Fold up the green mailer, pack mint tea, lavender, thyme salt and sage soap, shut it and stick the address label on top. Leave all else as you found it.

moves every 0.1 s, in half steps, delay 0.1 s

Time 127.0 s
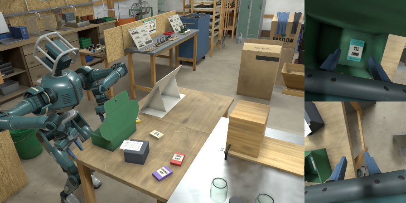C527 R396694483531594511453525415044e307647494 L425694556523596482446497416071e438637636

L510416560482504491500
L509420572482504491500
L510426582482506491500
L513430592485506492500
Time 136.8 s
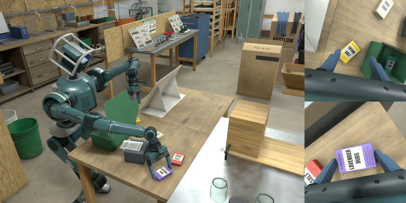C527 R500725475523593470420500440090e415660504 L463694608509594469460475412071e456649700

hold
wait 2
R500482500500498500500
R500452500500496500500
R494436502504492501500
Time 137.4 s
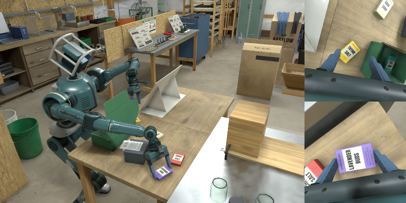C527 R500722475523593470420500440089e414659504 L463694608509594469460475412071e456649700

R485444506508484500500
R471454509510480499500e455456455
R458456513510478499500e444460446
R442458515511478501500e430466441
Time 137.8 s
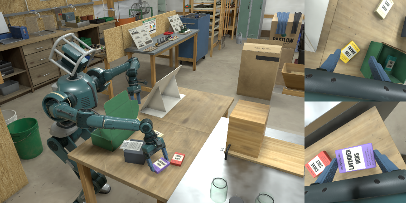C527 R496711476526594478428504431089e409651498 L463694608509594469460475412071e456649700

R428462517511478501500e422470440
R415464521511480501500
R399468524511480501500
R385470526511478501500
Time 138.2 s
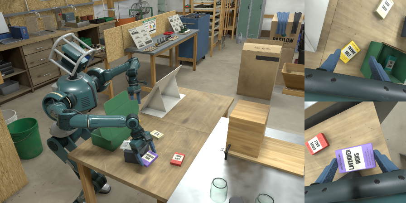C527 R480703480529595489439509421089e392645486 L463694608509594468460475412071e456649700

R371474528513478500500
R363478530511480501500
R359482531511480501500e364520472
R357486532509482503500e368528483
